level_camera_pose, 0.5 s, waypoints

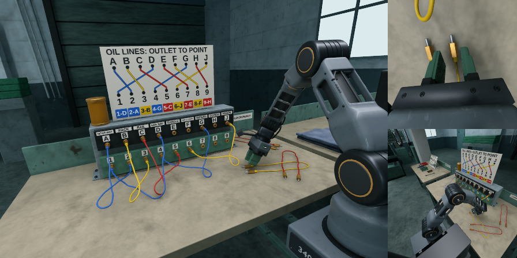R 233 414 793, -43 90 -6, -10 2 100, 31. Base. Camera 452, -2 30 95, 100 5 0
R558603448457590494490502600031 B500500500

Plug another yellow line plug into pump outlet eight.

R556608449458590494490502599000
